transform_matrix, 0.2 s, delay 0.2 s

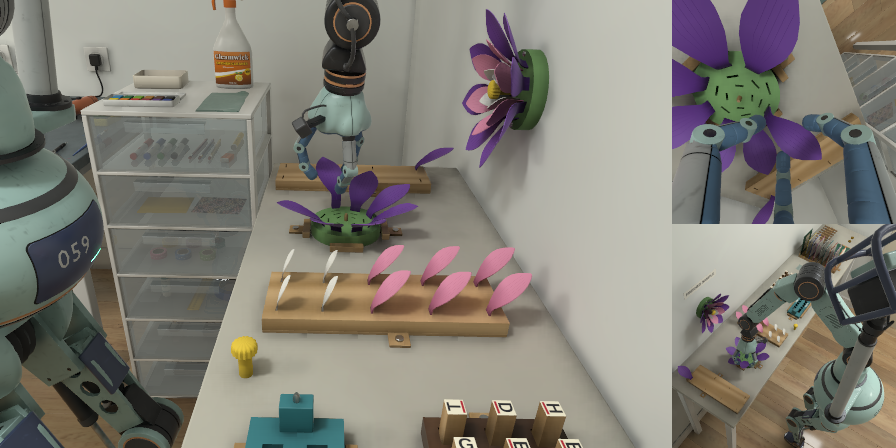R 384 229 77, -10 19 -98, -49 84 21, 50, tips 0 -32 146, 28 16 146, -30 16 147. Base. Camera 481 -534 365, -10 89 -44, 99 13 3
matrix: -0.863 -0.495 -0.105 0.384 -0.506 0.843 0.186 0.229 -0.003 0.213 -0.977 0.077; gripper: 0.050; thumb: 0.000 -0.032 0.146; index: 0.028 0.016 0.146; middle: -0.030 0.016 0.147
base: 0.000 0.000 0.000

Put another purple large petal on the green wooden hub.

matrix: -0.855 -0.512 -0.085 0.382 -0.518 0.828 0.213 0.231 -0.039 0.227 -0.973 0.075; gripper: 0.048; index: 0.027 0.016 0.146; middle: -0.029 0.016 0.147
